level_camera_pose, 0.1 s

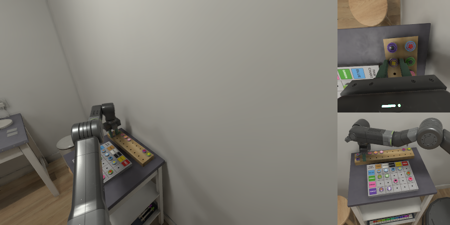R -406 641 808, -6 100 5, 66 0 75, 32. Camera 685, 0 49 87, 100 0 0
R399660452494600505566500575032

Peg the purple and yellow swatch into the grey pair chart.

R399660452493600505566500575000
